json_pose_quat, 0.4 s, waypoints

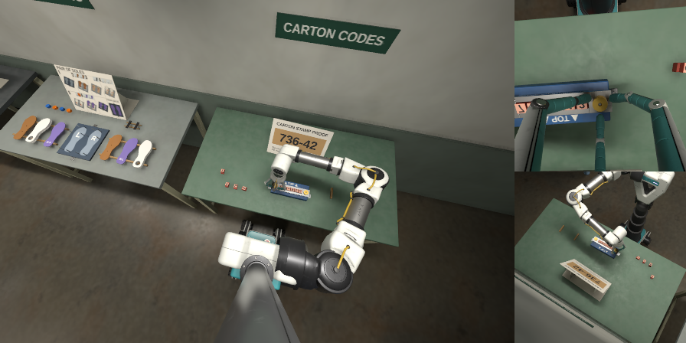R 399 -10 69, 0 0 -100, 56 83 0, 36, tips 0 -24 200, 21 12 199, -21 12 200. Base. Camera 41 8 1121, 37 10 -93, 24 -97 0
{"arm": {"position": [0.399, -0.010, 0.069], "rotation": [0.002, 0.291, 0.957, 0.000], "gripper": 0.036, "thumb": [0.000, -0.024, 0.200], "index": [0.021, 0.012, 0.199], "middle": [-0.021, 0.012, 0.200]}, "base": [0.000, 0.000, 0.000]}

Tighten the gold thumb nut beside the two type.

{"arm": {"position": [0.400, -0.010, 0.065], "rotation": [0.002, 0.292, 0.957, 0.000], "gripper": 0.022, "thumb": [0.000, -0.017, 0.200], "index": [0.014, 0.009, 0.199], "middle": [-0.015, 0.008, 0.200]}}
